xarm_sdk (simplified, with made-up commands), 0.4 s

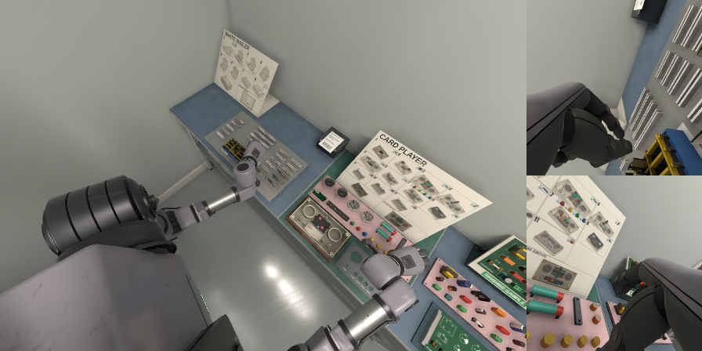R 619 -190 138, 34 -19 -92, 88 -27 38, 96, tips 15 -12 123, 26 105 124, 5 106 125, -16 106 122, -40 102 103. L 411 476 122, 5 67 -74, -95 -20 -24, 0, tips 23 -35 125, 21 -56 125, 5 -36 73, -11 -33 67, -26 -32 63. Base. Camera 193 51 869, 23 36 -90, 84 -55 0
right.set_servo_cartesian([619.1, -189.8, 138.4, 157.3, 4.4, 71.3])
right.set_gripper_position(850)
right.move_thumb(15.0, -12.1, 123.1)
right.move_index(25.9, 105.4, 124.4)
right.move_middle(5.0, 106.3, 125.3)
right.move_ring(-16.1, 106.2, 121.7)
right.move_little(-39.7, 102.0, 103.2)
left.set_servo_cartesian([411.2, 475.6, 122.4, -162.0, 38.8, -66.8])
left.set_gripper_position(0)
left.move_thumb(22.9, -35.3, 125.3)
left.move_index(21.2, -55.6, 125.3)
left.move_middle(5.0, -35.5, 72.5)
left.move_ring(-10.6, -32.6, 67.1)
left.move_little(-25.8, -31.9, 62.5)
base.move(0.0, 0.0, 0.0)

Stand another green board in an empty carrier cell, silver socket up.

right.set_servo_cartesian([619.3, -189.6, 138.4, 157.3, 4.4, 71.3])
left.set_servo_cartesian([457.2, 410.5, 99.7, -174.7, 3.0, -76.8])
left.move_thumb(23.0, -35.5, 125.3)
left.move_index(21.1, -55.9, 124.4)
left.move_middle(5.0, -34.9, 72.8)
left.move_ring(-10.9, -32.4, 66.8)
left.move_little(-25.4, -31.6, 61.8)
